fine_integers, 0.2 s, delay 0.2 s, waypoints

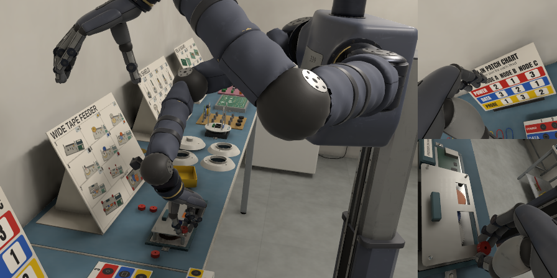R 382 -6 56, 0 0 -100, -79 -61 0, 13, tips 15 33 124, 24 60 125, 6 61 125, -10 42 56, -22 41 51. L 560 255 503, 0 0 -100, -100 0 0, 96, tips 15 12 123, 21 -106 124, 4 -106 125, -13 -107 122, -28 -104 102. Base. Camera 475 1068 699, -12 -93 -35, -99 10 7
38235,-620,5595,28173,-13837,-40,1310,1510,3285,12358,2389,6042,12515,629,6147,12450,-1008,4205,5611,-2179,4132,5076,55991,25485,50272,22214,-22207,3,9600,1509,1201,12308,2106,-10566,12423,400,-10620,12530,-1251,-10691,12154,-2811,-10438,10221,0,0,0

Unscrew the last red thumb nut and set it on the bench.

38221,-372,6555,27730,-14701,-35,57,1662,5024,11722,2217,5129,12153,599,5291,12095,-964,4087,5695,-2140,4134,5071,55972,25435,50291,22217,-22211,-10,9600,1509,1201,12308,2106,-10566,12423,400,-10620,12530,-1251,-10691,12154,-2811,-10438,10221,4,-6,-7
